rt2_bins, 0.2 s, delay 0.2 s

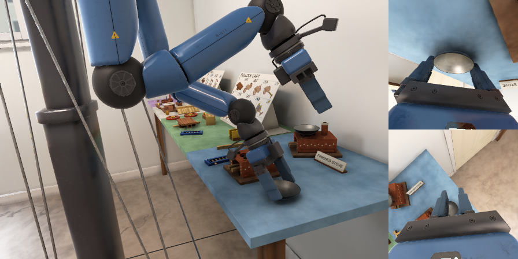R 466 -187 256, 48 -17 -86, -34 -94 0, 26. L 415 -113 27, 36 -35 -87, 69 72 0, 88. Base. Camera 154 -698 376, 7 96 -27, 99 -10 -9

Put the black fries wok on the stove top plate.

0 128 128 128 128 128 128 183 122 147 159 128 128 137 24 128 128 128
